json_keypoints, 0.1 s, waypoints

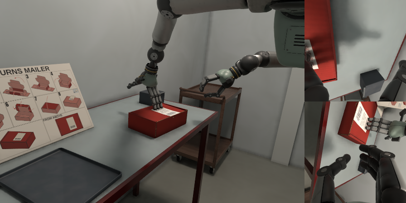R 450 -152 164, 64 44 -63, 51 37 78, 20, tips 0 -20 145, 23 18 146, 0 18 147, -23 17 146. L 692 24 100, 29 0 -96, 96 2 29, 126, tips 0 103 125, 23 -102 129, 0 -101 130, -23 -103 128. Base. Camera -49 841 407, 61 -74 -28, -76 -65 6
{"right": {"points": [373.7, -204.9, 239.1, 439.9, -159.0, 148.0, 460.3, -144.1, 179.1], "thumb": [0.0, -19.9, 145.2], "index": [23.0, 17.8, 146.4], "middle": [0.0, 17.9, 146.9], "ring": [-23.0, 17.4, 146.5]}, "left": {"points": [657.2, 24.4, 214.7, 762.1, 25.6, 121.3, 622.4, 22.1, 78.6], "thumb": [0.0, 103.1, 125.1], "index": [23.0, -101.9, 128.8], "middle": [0.0, -100.7, 129.7], "ring": [-23.0, -102.8, 128.2]}, "base": [0.0, 0.0, 0.000]}

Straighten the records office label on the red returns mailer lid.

{"right": {"points": [373.5, -204.9, 237.3, 440.5, -159.3, 146.6, 461.1, -144.7, 178.1], "thumb": [0.0, -20.5, 144.8], "index": [23.0, 16.5, 145.9], "middle": [0.0, 18.0, 146.9], "ring": [-23.0, 17.7, 146.6]}, "left": {"points": [658.3, 24.0, 208.1, 762.9, 25.3, 114.3, 623.1, 21.9, 72.1], "thumb": [0.0, 103.0, 125.2], "index": [23.0, -101.8, 128.1], "middle": [0.0, -102.4, 128.4], "ring": [-23.0, -102.2, 128.8]}, "base": [-0.4, 0.2, 0.000]}
